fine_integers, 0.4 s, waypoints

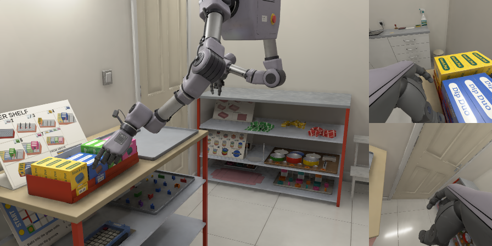R 359 -321 219, 0 0 -100, 87 -50 0, 31, tips 15 15 124, 23 77 125, 5 43 74, -11 40 66, -27 38 59. L 238 669 109, 49 12 -86, 33 -94 6, 48, tips 15 -4 125, 24 -89 126, 5 -44 74, -11 -40 66, -27 -38 59. Base. Camera -718 1453 558, 58 -78 -25, -80 -59 -1
35943,-32071,21869,-27208,-15681,25,3062,1520,1477,12405,2324,7744,12546,500,4334,7423,-1130,3993,6566,-2708,3773,5908,23813,66897,10944,-29525,-5311,-8057,4771,1493,-379,12454,2435,-8936,12609,500,-4364,7429,-1132,-4017,6570,-2705,-3762,5909,0,0,0

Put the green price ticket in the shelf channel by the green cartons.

35962,-32079,21878,-27222,-15683,30,3100,1513,1441,12405,2289,7722,12545,500,4325,7419,-1145,4001,6537,-2739,3779,5860,27598,62347,15977,-29508,-8576,-3959,4808,1501,-345,12453,2418,-8957,12607,500,-4372,7389,-1134,-4017,6579,-2731,-3749,5833,11,-6,0
